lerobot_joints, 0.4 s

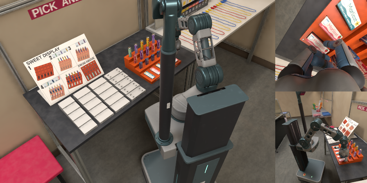R joints 71 -69 30 95 -2 47 -25, 565 -158 902, 13 2 -99, 89 43 13, 0, tips 0 23 127, 22 0 160, 0 -18 94, -21 0 160. Torso joints 575. Base. Camera -615 425 1875, 68 -18 -71, -31 -95 -6
{"j1.pos": 70.6, "j2.pos": -69.2, "j3.pos": 29.7, "j4.pos": 95.4, "j5.pos": -2.1, "j6.pos": 47.4, "j7.pos": -25.1, "grip.pos": 0, "thumb_x.pos": 0.0, "thumb_y.pos": 23.1, "thumb_z.pos": 126.7, "index_x.pos": 22.5, "index_y.pos": 0.0, "index_z.pos": 159.7, "middle_x.pos": 0.0, "middle_y.pos": -17.6, "middle_z.pos": 93.8, "ring_x.pos": -21.1, "ring_y.pos": 0.0, "ring_z.pos": 159.5, "t1.pos": 574.7, "forward.pos": 0.0, "left.pos": 0.0, "turn_left.pos": 0.0}

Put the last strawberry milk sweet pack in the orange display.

{"j1.pos": 70.5, "j2.pos": -66.4, "j3.pos": 31.2, "j4.pos": 93.8, "j5.pos": -7.2, "j6.pos": 49.0, "j7.pos": -24.5, "grip.pos": 0, "thumb_x.pos": 0.0, "thumb_y.pos": 28.4, "thumb_z.pos": 120.5, "index_x.pos": 4.7, "index_y.pos": 0.0, "index_z.pos": 151.7, "middle_x.pos": 0.0, "middle_y.pos": -22.6, "middle_z.pos": 94.3, "ring_x.pos": -3.4, "ring_y.pos": 0.0, "ring_z.pos": 151.5, "t1.pos": 574.7, "forward.pos": 0.0, "left.pos": 0.0, "turn_left.pos": 0.0}
